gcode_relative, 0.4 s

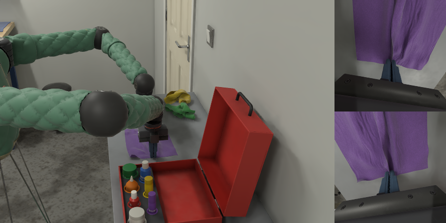R 693 -124 14, 0 0 -100, 100 2 0, 2. L 689 105 14, 0 -1 -100, -100 0 0, 2. Base. Camera 532 -1376 831, 15 88 -45, 99 -17 1

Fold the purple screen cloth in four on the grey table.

T1 G91 G1 X-1.6 Y0.4 Z33.5
T2 G91 G1 X-1.6 Y0.0 Z33.6 A0.0 B0.0 C0.0 S2.4
